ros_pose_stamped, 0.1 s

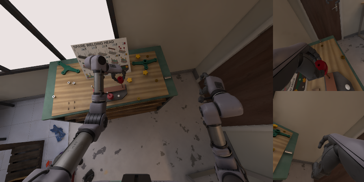R 469 -380 311, 34 -7 -94, 92 -18 34, 31, tips 15 15 109, 24 78 110, 5 43 74, -11 40 66, -27 38 59. L 566 120 200, -17 -13 -98, -44 90 -4, 31, tips 14 -23 124, 22 -69 126, 5 -69 125, -12 -43 56, -28 -39 51. Base. Head 0 69. Camera 216 0 854, 36 0 -93, 0 -100 0
right_pose: {position: {x: 0.4687, y: -0.3796, z: 0.3115}, orientation: {x: 0.761, y: 0.624, z: 0.108, w: 0.137}}
right_gripper: {position: 0.0309}
right_thumb: {thumb_x: 0.0152, thumb_y: 0.0148, thumb_z: 0.1093}
right_index: {index_x: 0.0237, index_y: 0.0779, index_z: 0.1104}
right_middle: {middle_x: 0.0050, middle_y: 0.0434, middle_z: 0.0739}
right_ring: {ring_x: -0.0113, ring_y: 0.0404, ring_z: 0.0662}
right_little: {little_x: -0.0271, little_y: 0.0380, little_z: 0.0594}
left_pose: {position: {x: 0.5663, y: 0.1197, z: 0.2000}, orientation: {x: 0.223, y: -0.969, z: 0.042, w: 0.100}}
left_gripper: {position: 0.0312}
left_thumb: {thumb_x: 0.0144, thumb_y: -0.0228, thumb_z: 0.1243}
left_index: {index_x: 0.0224, index_y: -0.0685, index_z: 0.1257}
left_middle: {middle_x: 0.0050, middle_y: -0.0695, middle_z: 0.1250}
left_ring: {ring_x: -0.0118, ring_y: -0.0433, ring_z: 0.0556}
left_little: {little_x: -0.0276, little_y: -0.0395, little_z: 0.0514}
base: {forward: 0.0000, left: 0.0000, turn_left: 0.000}
head: {pan: 0.002, tilt: 1.198}

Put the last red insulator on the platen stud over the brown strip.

right_pose: {position: {x: 0.4686, y: -0.3796, z: 0.3113}, orientation: {x: 0.762, y: 0.624, z: 0.108, w: 0.137}}
right_gripper: {position: 0.0307}
right_thumb: {thumb_x: 0.0152, thumb_y: 0.0150, thumb_z: 0.1094}
right_index: {index_x: 0.0236, index_y: 0.0782, index_z: 0.1106}
right_middle: {middle_x: 0.0050, middle_y: 0.0437, middle_z: 0.0732}
right_ring: {ring_x: -0.0114, ring_y: 0.0403, ring_z: 0.0654}
right_little: {little_x: -0.0271, little_y: 0.0380, little_z: 0.0595}
left_pose: {position: {x: 0.5663, y: 0.1197, z: 0.1911}, orientation: {x: 0.224, y: -0.969, z: 0.042, w: 0.099}}
left_gripper: {position: 0.0166}
left_thumb: {thumb_x: 0.0173, thumb_y: -0.0456, thumb_z: 0.1182}
left_index: {index_x: 0.0214, index_y: -0.0559, index_z: 0.1226}
left_middle: {middle_x: 0.0050, middle_y: -0.0598, middle_z: 0.1219}
left_ring: {ring_x: -0.0116, ring_y: -0.0434, ring_z: 0.0556}
left_little: {little_x: -0.0272, little_y: -0.0388, little_z: 0.0516}
